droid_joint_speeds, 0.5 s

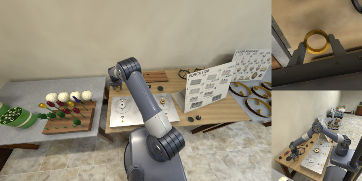R joints -28 65 58 0 57 28, 573 279 64, 0 0 -100, 0 -100 0, 56. Torso joints 581. Base. Camera 16 149 778, 59 -5 -81, -9 -100 0

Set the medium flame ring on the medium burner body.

[-0.12, -0.67, 0.94, 0.00, -0.27, 0.12, 0.58, 0.000, 0.000, 0.000, 0.000]
